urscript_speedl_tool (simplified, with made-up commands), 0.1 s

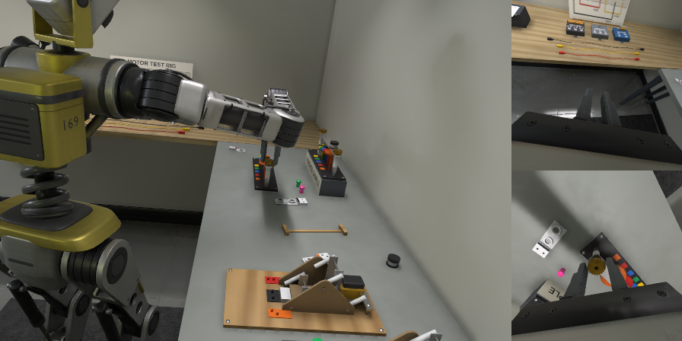R 91 431 1183, 0 100 0, -89 0 45, 35. L -642 282 1335, 15 62 77, 98 0 -19, 17. Base. Camera 535, 4 37 93, 99 -10 0

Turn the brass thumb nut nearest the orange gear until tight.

right: speedl(in_tool([-0.003, 0.000, -0.003, 0.01, -0.01, 1.33]), a=5)
right: rq_move(255)
left: speedl(in_tool([0.000, 0.000, 0.000, 0.00, 0.00, 0.00]), a=5)
left: rq_move(216)
set_base([0.000, 0.000, 0.00])
